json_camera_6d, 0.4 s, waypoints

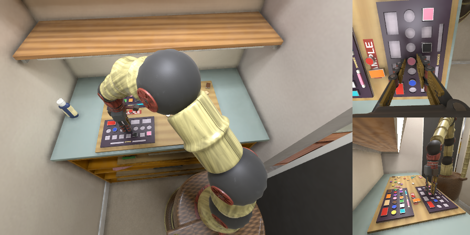R -261 48 834, -1 54 84, 10 84 -54, 30. Camera 776, 0 -55 -84
{"arm": {"position": [-0.261, 0.048, 0.834], "rotation": [0.995, -0.080, 0.060, 0.100, 0.839, -0.535], "gripper": 0.030}}

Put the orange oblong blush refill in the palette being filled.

{"arm": {"position": [-0.269, 0.027, 0.829], "rotation": [0.984, 0.156, -0.085, -0.177, 0.829, -0.530], "gripper": 0.036}}
